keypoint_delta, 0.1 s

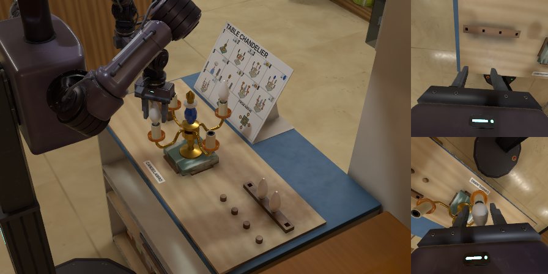R -144 988 1335, -3 100 0, -95 -3 30, 48. L -267 1012 1687, 0 100 0, 51 0 -86, 52. Base. Camera 2022, 1 62 78, 100 -1 0

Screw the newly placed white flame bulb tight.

R500500499461500513538502489 L500500500 B500500500
